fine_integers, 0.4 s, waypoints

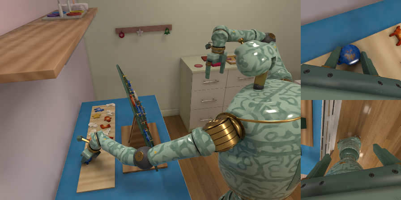R 398 -153 400, 1 2 -100, -4 -100 -2, 110. L 675 548 25, 52 23 -82, 41 -91 0, 51. Base. Camera -237 787 862, 69 -53 -49, -63 -78 -4
39832,-15348,40027,-31170,626,-131,11000,67505,54845,2497,-28191,-6057,-8859,5080,0,0,0

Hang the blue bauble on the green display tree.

39868,-15343,40007,-31172,625,-123,11000,67467,54821,2731,-28187,-6063,-8844,4086,4,-3,-1
